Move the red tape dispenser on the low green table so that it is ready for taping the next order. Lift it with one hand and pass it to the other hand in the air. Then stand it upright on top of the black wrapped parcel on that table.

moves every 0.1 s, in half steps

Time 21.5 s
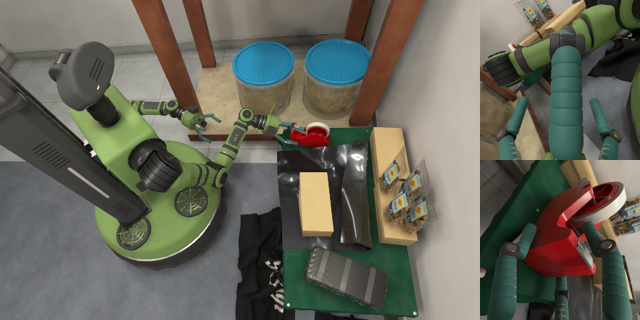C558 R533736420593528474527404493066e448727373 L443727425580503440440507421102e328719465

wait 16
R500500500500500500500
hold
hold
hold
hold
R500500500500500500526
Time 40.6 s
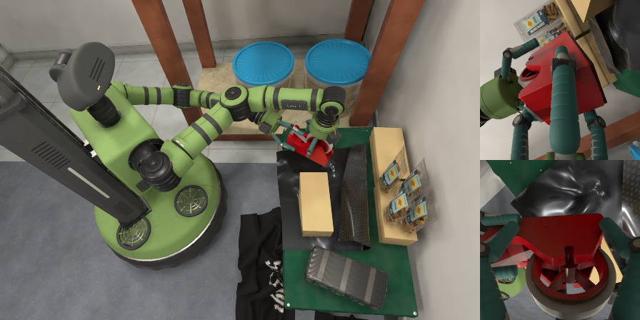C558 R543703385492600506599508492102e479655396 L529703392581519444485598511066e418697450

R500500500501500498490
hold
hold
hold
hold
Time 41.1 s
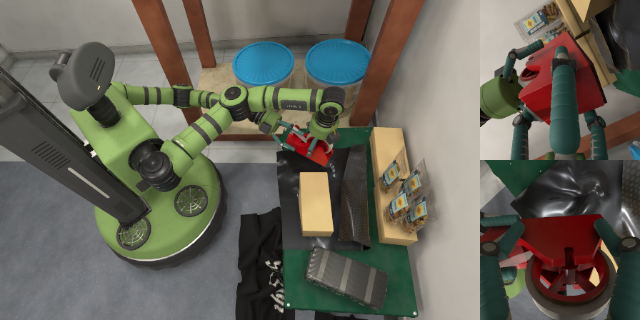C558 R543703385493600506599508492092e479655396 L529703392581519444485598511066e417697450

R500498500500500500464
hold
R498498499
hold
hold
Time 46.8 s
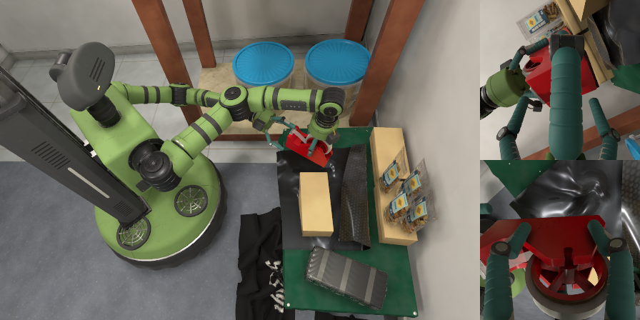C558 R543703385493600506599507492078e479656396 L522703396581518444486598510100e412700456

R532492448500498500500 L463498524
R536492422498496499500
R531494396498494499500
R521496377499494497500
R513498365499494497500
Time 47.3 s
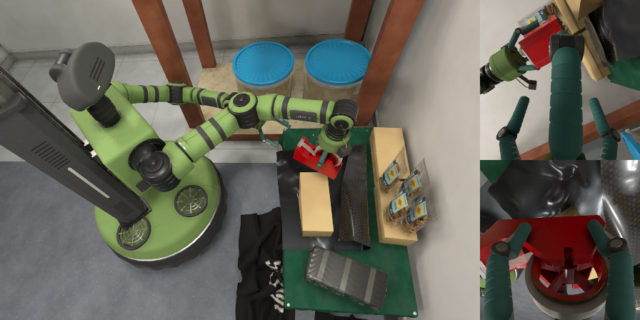C558 R549703370494600505600507495078e486656387 L517703399581518444486598510100e408702460

R505498358499492497500e537496444
R502498354497492497500
R500498354497492497500
R502498354497492497500
R503500353496492499500
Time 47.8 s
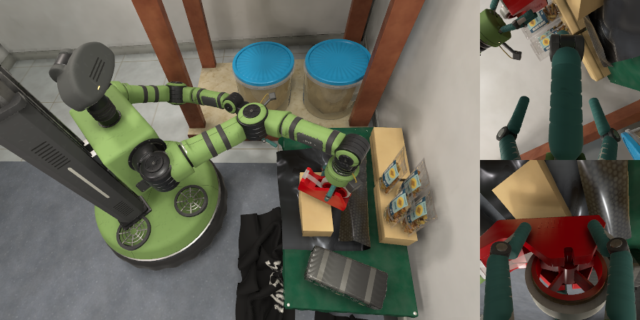C558 R550704341496600503600504500078e493656376 L517703399581518444486598510100e408702460

R503500353498492499500
R505500353499492497500
R508498355499492497500
R510498356497492497500e523490382
R511498358497492497500
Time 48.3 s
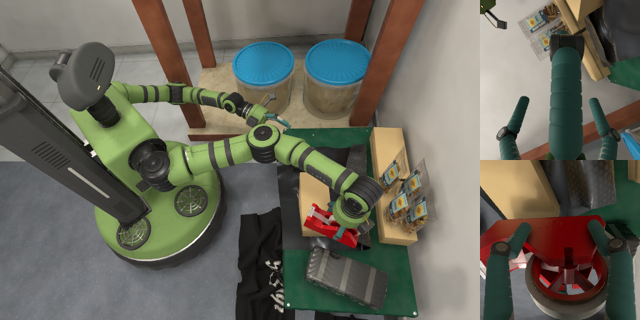C558 R552705312498600502600502506078e500656355 L517703399581518444486598510100e408702460

R513500361497494497500
R512506378499494497500
R511514397499496497500
R508522426499496497500
R504526452
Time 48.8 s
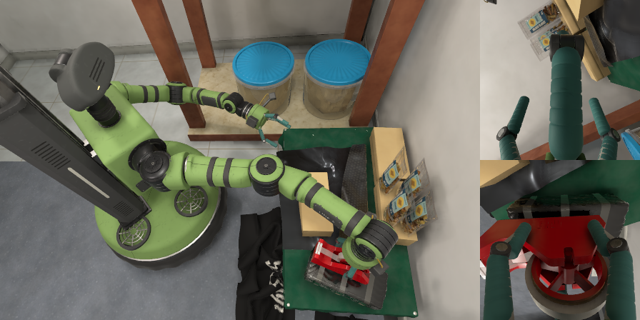C558 R554707288500600501599500510078e500656331 L517703399581518444486598510100e408702460

R501520475 L499500502
hold
R499500497
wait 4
R497492501
R497490501
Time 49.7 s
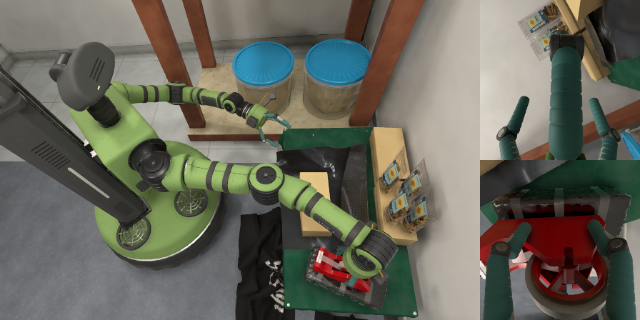C558 R554711285500600500599500511078e499658328 L517703399581518444486598510100e408702460

hold
hold
L500498500
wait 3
R499498502
R499504502
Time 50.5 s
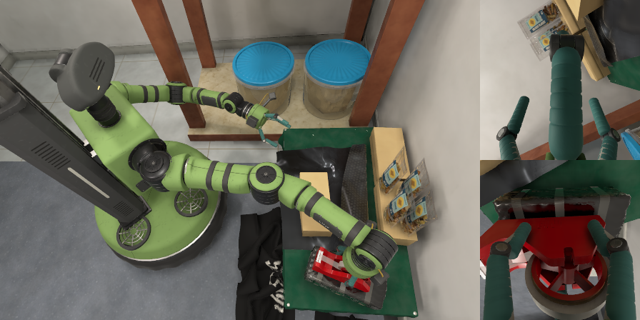C558 R554710285500600500599500511078e499658328 L517703399581518444486598510100e408702460

R499508502500498500500
R499510502
R499510502
R500508500
R498510499
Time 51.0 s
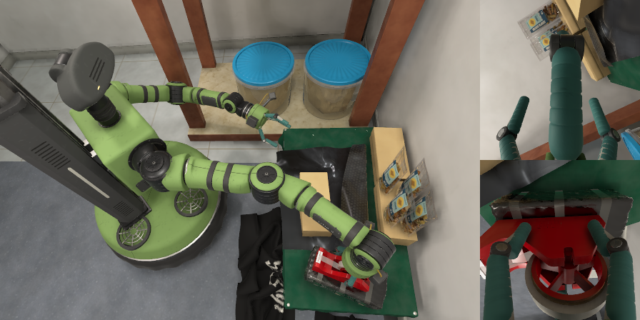C558 R554713285501600500599499512078e499659329 L517703399581518444486598510100e408702460

R498512499
R497516501
R500502500500500500500
R498502499502500501500
hold
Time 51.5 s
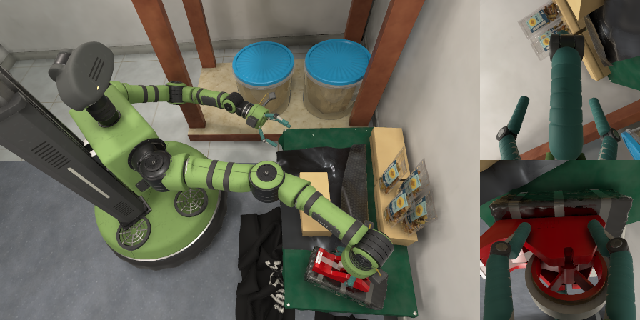C558 R554713285502600499599498512078e500660330 L517703399581517444486598510100e408702460

hold
hold
hold
R499502502501502503524
hold
hold
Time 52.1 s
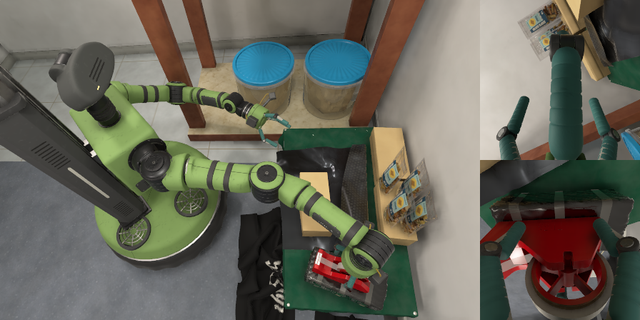C558 R554713285501600500599499512099e500660330 L517703399581518444486598510100e408702460

hold
R498498499
R498488499
R498470499
R500446500
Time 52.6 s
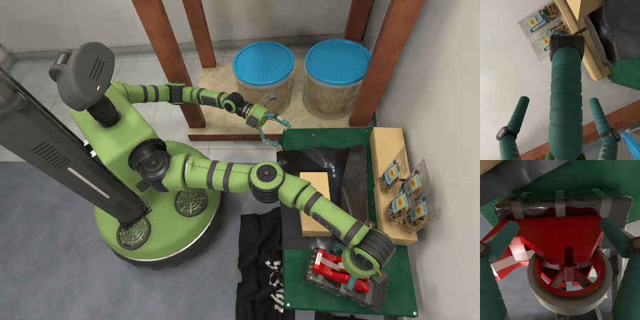C558 R554711285501600500599499512102e500659329 L517703399581518444486598510100e408702460

R500424500
R496406500
R490398503
R476400512
R457410522
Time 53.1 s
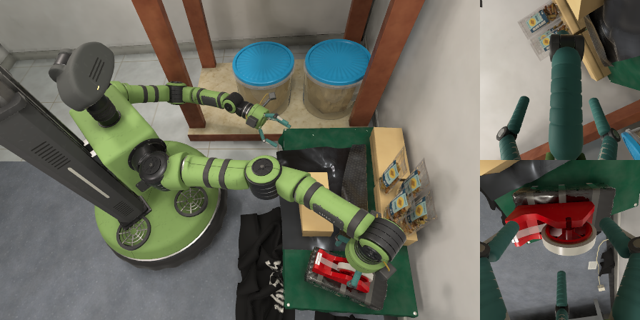C558 R552692286501600500599499511102e498650328 L517703399581517444486598510100e408702460

R441428530e505462584
R434444532e500462591
R445464525e496466569
R465482516
hold
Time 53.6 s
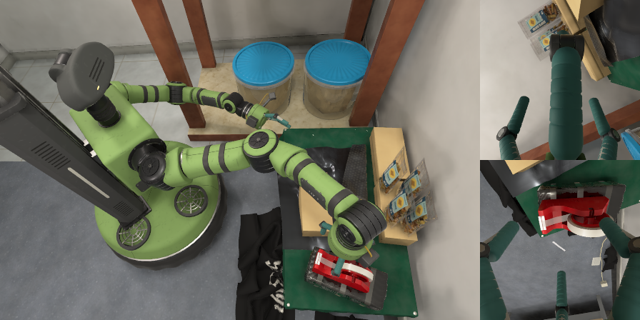C558 R542683291501600500599499511102e499643343 L517703399581517444486598510100e408702460

R495500502
hold
hold
hold
hold
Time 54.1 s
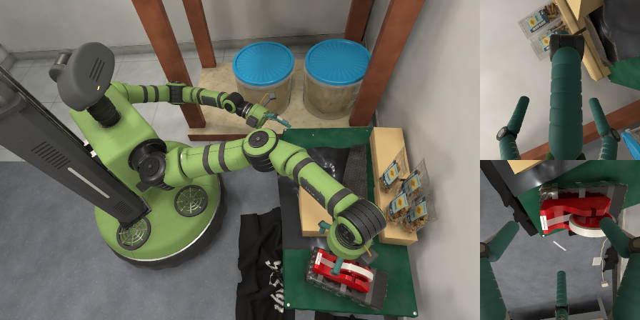C558 R542683291501600500599499512102e498643344 L517703399581517444486598510100e408702460

hold
hold
hold
hold
hold
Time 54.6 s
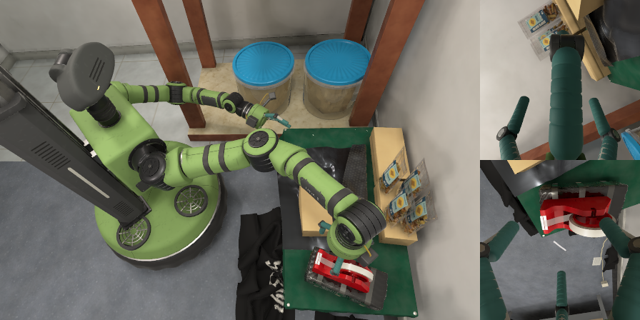C558 R542683291501600500599499512102e498643344 L517703399581517444486598510100e408702460

done
